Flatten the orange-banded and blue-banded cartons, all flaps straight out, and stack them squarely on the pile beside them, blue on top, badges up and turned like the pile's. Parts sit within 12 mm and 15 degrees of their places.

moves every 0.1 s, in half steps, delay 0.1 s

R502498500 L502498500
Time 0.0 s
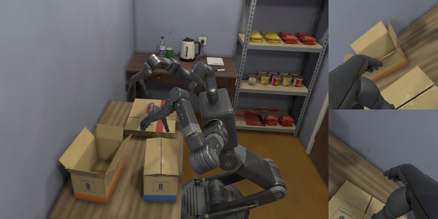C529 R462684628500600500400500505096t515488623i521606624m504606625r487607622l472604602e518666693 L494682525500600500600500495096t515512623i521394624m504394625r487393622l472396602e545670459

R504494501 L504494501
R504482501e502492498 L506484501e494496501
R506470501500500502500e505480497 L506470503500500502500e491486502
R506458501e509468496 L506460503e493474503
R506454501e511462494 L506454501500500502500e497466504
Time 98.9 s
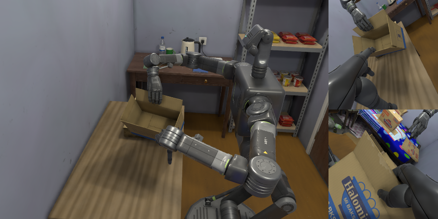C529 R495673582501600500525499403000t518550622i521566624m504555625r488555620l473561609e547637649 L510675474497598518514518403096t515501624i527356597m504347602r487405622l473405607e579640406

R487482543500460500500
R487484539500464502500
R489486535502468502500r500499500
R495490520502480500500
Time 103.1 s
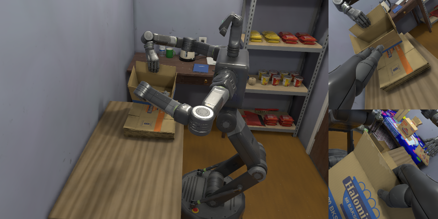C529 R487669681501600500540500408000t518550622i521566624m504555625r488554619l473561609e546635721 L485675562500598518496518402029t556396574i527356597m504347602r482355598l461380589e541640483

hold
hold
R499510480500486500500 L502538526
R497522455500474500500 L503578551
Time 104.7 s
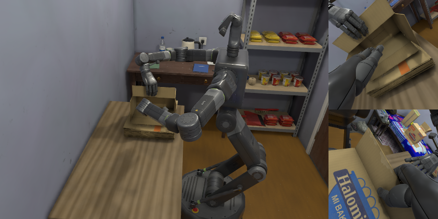C529 R485692639501600500552499414000t521553621i521567624m507557626r488554619l473561609e532647701 L485707581501598518496518402029t556396574i527356597m504347602r482355598l461380589e531654491

R503516503
R501516506
hold
hold
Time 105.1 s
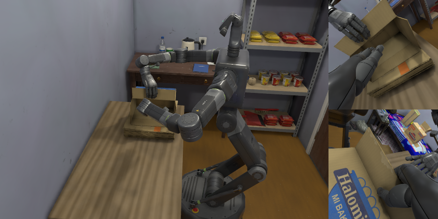C529 R485694637501600500552499414000t521553621i521567624m507557626r488554619l473561609e532648700 L486707580500598519496519402029t556396574i527356597m504347602r482355598l461380589e532654491

hold
hold
hold
L499498502
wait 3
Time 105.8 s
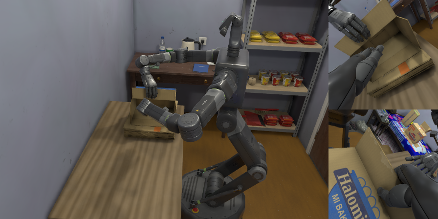C529 R485694637501600499552499414000t521553620i521567624m507557626r488554619l473561609e532649699 L486707580500598519496519402029t556396574i527356597m504347602r482355598l461380589e532654491

L504524540502500500500
L506550579504502499500e463540542
L509566603e453550557
L509564601504502501500e457550560
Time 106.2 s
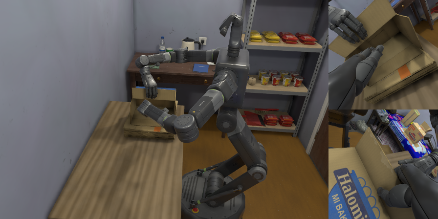C529 R485694637501600500552499414000t521553620i521567624m507557626r488554619l473561609e532648699 L487713590501598520496520402029t556396574i527356597m504347602r482355598l461380589e528658495

L510562598506502500500e466554562
L510558598511502501500e473556565
L509554603521500501500e486564566
L508548603529500499500
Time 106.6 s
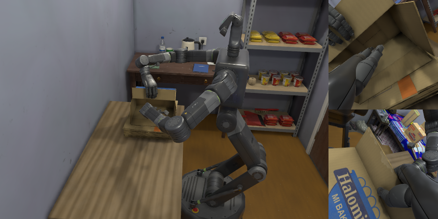C529 R485694637501600499552499414000t521553620i521567624m507557626r488554619l473561609e532648699 L488726611502597526494526404029t556396574i527356597m504347602r482355598l461380589e520669508

L506538606535500499500
L507530608535500499500
L507522610535500499500
L508514612535500499500e525574591
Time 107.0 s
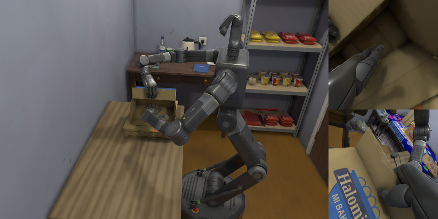C529 R485694637501600499552499414000t521553620i521567624m507557626r488554619l473561609e532648699 L490733633503588547495547412029t556396574i527356597m504347602r482355598l461380589e521684523

L508500612532498498500e523560591
L509484609529498499500e519546592
L509480599521500501500e511528586
L508480591515502500500e504514580
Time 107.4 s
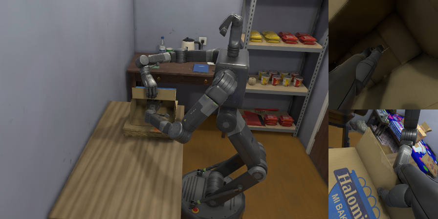C529 R485694637501600499552499414000t521553620i521567624m507557626r488554619l473561609e532649699 L491732656504576565496565424029t556396574i527356597m504347602r482355598l461380589e526697542

L507480583512500499500e502508574
L507476579512500499500e505506569
L504474557513500501500e507506552
L503478528511500501500e508506525
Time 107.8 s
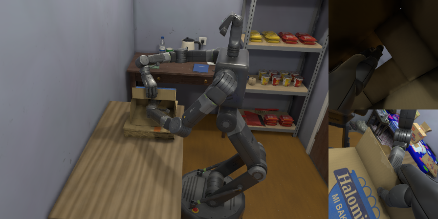C529 R485694637501600499552499414000t521553620i521567624m507557626r488554619l473561609e532648699 L493728673505570572496572431029t556396574i527356597m504347602r482355598l461380589e527699557

L497498470500498500500e503502472
L493520421488498501500e496496429
L490538393478498502500e491486407
L495548400473500501500e487480415
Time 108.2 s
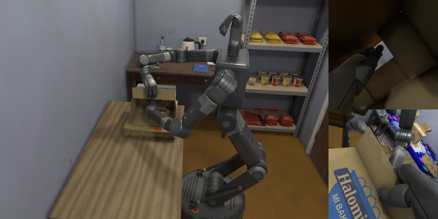C529 R485694637501600499552499414000t521553620i521567624m507557626r488554619l473561609e532648699 L491729665504572570496570429029t556396574i527356597m504347602r482355598l461380589e527700554

L497552433468500502500e476472446
L499558471464500503500e465468484
L501544520471502501500e464472528
L506532556480502501500
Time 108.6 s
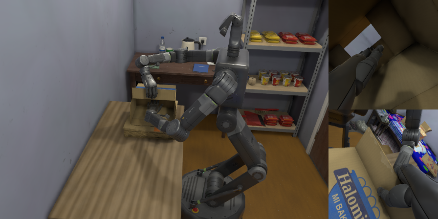C529 R485694637501600499552499414000t521553620i521567624m507557626r488554619l473561609e532648699 L491741653502585552495552415029t556396574i527356597m504347602r482355598l461380589e523695542

L508524574482502501500
L507524568482500502500
L503520545484500502500
L501514512488500501500m500500501
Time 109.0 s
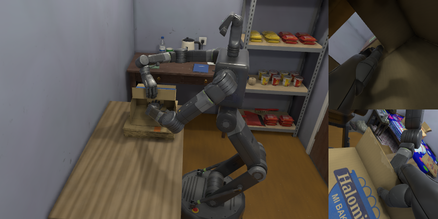C529 R485694637501600499552499414000t521553620i521567624m507557626r488554619l473561609e532648699 L492747666503591541494541409030t556396574i527356597m504346601r482355598l461380589e517691556

L497494462502500500500
L496476420516502498500e515512414
L501466407522506498500m500501501
L508464426522512498500
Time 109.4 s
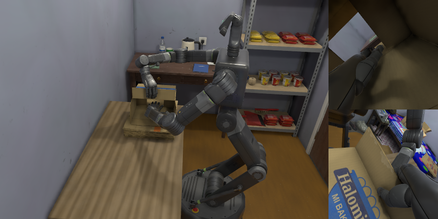C529 R485694637501600499552499414000t521553620i521567624m507557626r488554619l473561609e532648699 L492745657504590544493544411030t556396574i527356597m504346602r482355598l461380589e518691551

L509476461514510499500
L505488486
L502498500502502500500
hold
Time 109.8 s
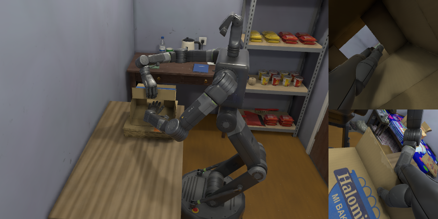C529 R485694637501600499552499414000t521553620i521567624m507557626r488554619l473561609e532648699 L493741650506586551489551415029t556396574i527356597m504347602r482355598l461380589e522693541

hold
hold
L518486506508514498500
L536474512514528497500
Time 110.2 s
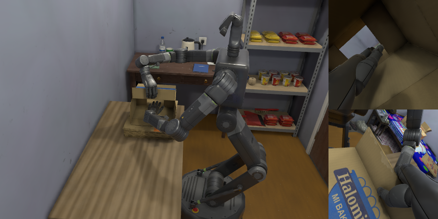C529 R485694637501600499552499414000t521553620i521567624m507557626r488554619l473561609e532648699 L493741650507585552488552415029t556396574i527356597m504347602r482355598l461380589e522694542

L543470516517534496500
L539472523516534496500
L528482546510526498500
L518490572504518499500
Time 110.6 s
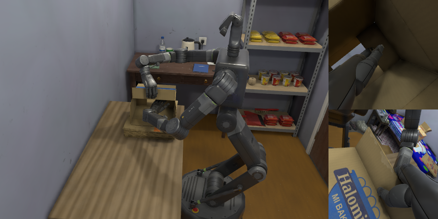C529 R485694637501600499552499414000t521553620i521567624m507557626r488554619l473561609e532648699 L502735654522579558471562427029t556396574i527356597m504347602r482355598l461380589e523695547

L519502584498518500500e484484599
L526506586496522501500m500499498e484474609
L530508569495524503500m500499498
L528510545495520503500m500499499
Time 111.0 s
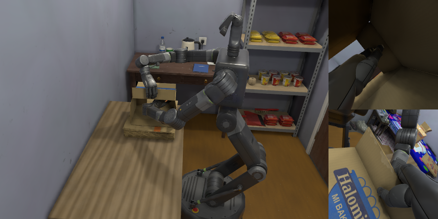C529 R485694637501600499552499414000t522553620i521567624m507557626r488554619l473561609e532648699 L506736671530579554462562431030t556396574i527356597m504347602r482355598l461380589e520692566

L502510493493500504500m500500501
L472510447493476504500m500501501
L455512419491462504500
L456510422493460504500e503512390
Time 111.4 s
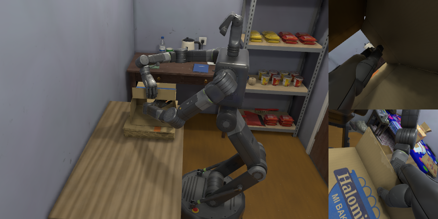C529 R485694637501600499552499414000t522553620i521567624m507557626r488554619l473561609e532648699 L505739668526582551463557427029t556396574i527356597m504347603r482355598l461380588e520692567

L455512435492460502500m500501500
L456514447490460502500m500501500
L458516455490462502500m500497496
L459514461490462502500m500495494
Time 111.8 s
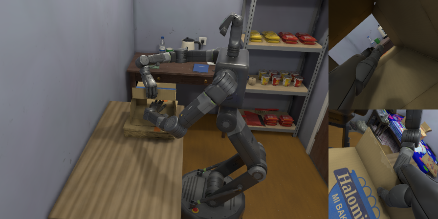C529 R485694637501600499552499414000t522553620i521567624m507557626r488554619l473561609e532648699 L495741655510586550484551415027t556396574i527356597m504352609r482355598l461380588e520693548

L459510477494464501500
L462506497496466501500
L463506507496466499500m500501500e477476498
L464506511496468499500
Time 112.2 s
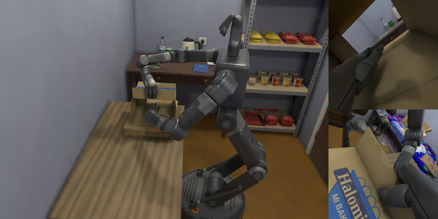C529 R485694637501600499552499414000t522553620i521567624m507557626r488554619l473561609e532648699 L486744651497588547506547412028t556396574i527356597m504349606r482355598l461379588e521692541

L469504508496472501500m500497495e460458506
L479502507498478500500e475474508
L483498506500482500500e510514508
L488502526500484500500
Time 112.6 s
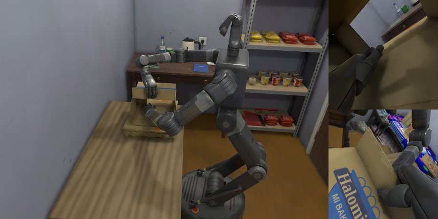C529 R485694637501600499552499414000t522553620i521567624m507557626r488554619l473561609e532648699 L480745653489589544522545414028t556396574i527356597m504350607r482355598l461379588e514685542

L493502555498482500500
L496500582498482500500
L493500586498482500500m500501500e545544596
L485500580500482502500m500497497e534526594
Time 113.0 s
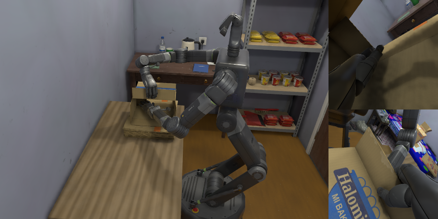C529 R485694637501600499552499414000t522553620i521567624m507557626r488554619l473561609e532648699 L478745664484589542533545417028t556396574i527356597m504350606r482355598l461379588e523697552

L478500569500482502500
L481500546500486500500r501503502
L491498521m500497496
L501498473499504502500m500497497r500499499
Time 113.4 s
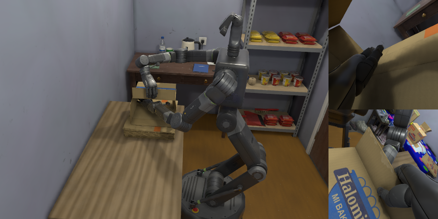C529 R485694637501600499552499414000t521553620i521567624m507557626r488554619l473561609e532648699 L475745677480589540541545421029t556396574i527356597m504348604r483357600l461379588e529700569

L512498427500518502500l498497496
L517498405500526500500l499498497e448466385
L520498417501524498500r500499499e444452401
L522496439501522498500m500501500r500501500l500501500e442438426
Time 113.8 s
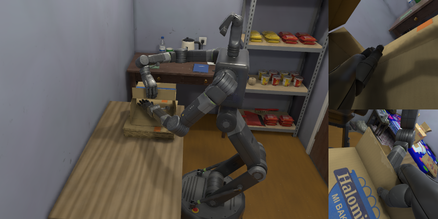C529 R485694637501600499552499414000t522553620i521567624m507557626r488554619l473561609e532648699 L477745664484589542531545416030t556396574i527356597m504346601r482355598l460379588e524697556

L519500444500520498500m500501501e444432440
L516498450500520500500l500497496e476464454
L519498460500520500500r500499499e512506466
L523492469502522500500
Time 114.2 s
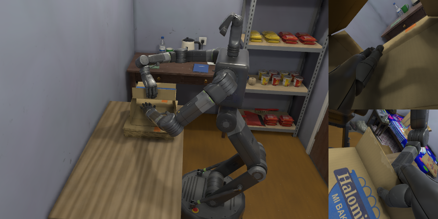C529 R485694637501600499552499414000t522553620i521567624m507557626r488554619l473561609e532648699 L481745653489589544519546413030t556396574i527356597m504346602r482356598l461380589e515687543

L523492467502522500500
L525488452502526500500l499498497
L527482435502530500500
L520466417498524500500
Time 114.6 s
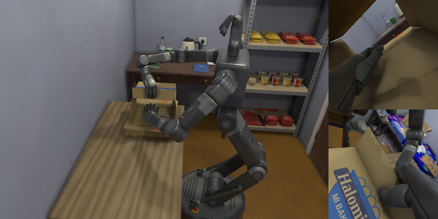C529 R485694637501600499552499414000t522553620i521567624m507557626r488554619l473561609e532648699 L486743645497588547504547412030t556396574i527356597m504346602r482355597l461379588e521691537

L513452406492514500500
L505444398484508500500e488432410
L501444399477506500500
L497444400469502500500
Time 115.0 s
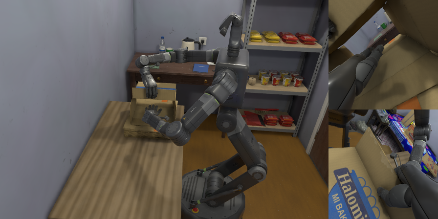C529 R485694637501600499552499414000t522553620i521567624m507557626r488554619l473561609e532648699 L489734625501591541495541409030t556396574i527356597m504346602r482355597l461380588e522684521

L495444400467500500500
L494442403473500501500
L495440406480500501500
L495444417485500500500
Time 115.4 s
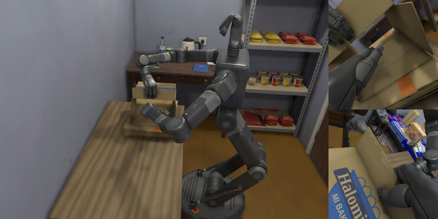C529 R485694637501600499552499414000t522553620i521567624m507557626r488554619l473561609e532648699 L488723604501598522494522403030t556396574i527356597m504346602r482355597l461380588e521668507

L496454435491500498500
L497474466496500499500
hold
hold
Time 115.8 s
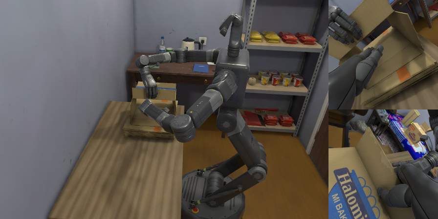C529 R485694637501600499552499414000t522553620i521567624m507557626r488554619l473561609e532648699 L488715593500599517494517402030t556396574i527356597m504346602r482355597l461380588e525660498

hold
hold
R501512504 L499492496
R501494504502504500500 L497462472e511472479
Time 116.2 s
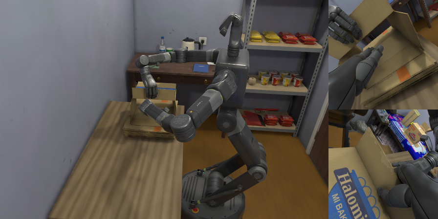C529 R485694637501600499552499414000t522553620i521567624m507557626r488554619l473561609e532648699 L487715593501599517494517402030t556396574i527356597m504346602r482355597l461380588e525660498

R498478507502508500500 L496428445e525452461
R489474507500520502500 L497408431502498500500e539444451
R482478509500532502500 L500406428
R480488511500540500500 L500406428
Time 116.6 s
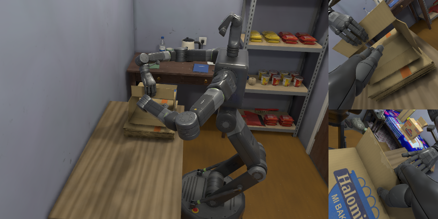C529 R483691638500600500543500410000t521553620i521567624m507557627r488554619l473561609e532647701 L486701582501598518495518402030t556396574i527356597m504346602r482355597l461380588e530653492

R478492512498542500500 L501406430500500500500
R478496512498542500500e512494524 L499408430502498500500
R479496514500542500500 L497410431
R479496514500540500500 L497434449
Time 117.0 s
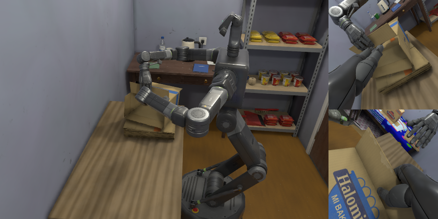C529 R478690640501600500515500401000t521553620i521567624m507557627r488554619l473561609e534646705 L486682567500598519496519402030t556396574i527356597m504346602r482355597l461380588e538643485

R481496513500540500500 L501464473
R481498513498540500500 L502486491
R483498513499540502500
R483498513500540502500
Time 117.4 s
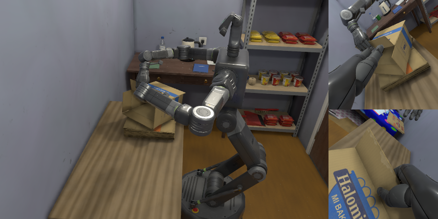C529 R474690642501600500487500401000t521553620i521567624m507557627r488554619l473561609e537646709 L485675561501598519496519402030t556396574i527356597m504346602r482355597l461380588e542640482

R484498510500540500500e511486518
R485498508500542500500
R487498507500542500500
R489496505500540502500
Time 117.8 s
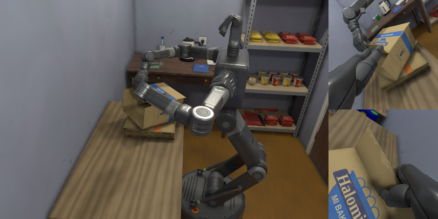C529 R470690644501600500459500409000t521553620i521567624m507557627r488554619l473561609e539643713 L485676561501598519496519402030t556396574i527356597m504346602r482355597l461380588e542640483

R491496504499540502500
R490498502498540500500
R491498498500540500500
R492498494500540500500
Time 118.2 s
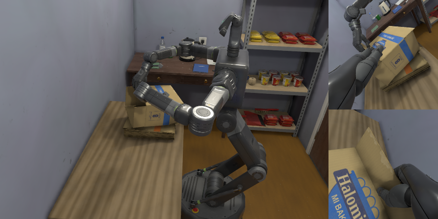C529 R467690645501600499435500424000t521553620i521567624m507557627r488554619l473561609e540641715 L485676561501598519496519402030t556396574i527356597m504346602r482355597l461380588e542640483

R495496487500542502500
R495496487500540500500e491480490
R495496489500534500500e491482488
R499498494498520500500e497490495
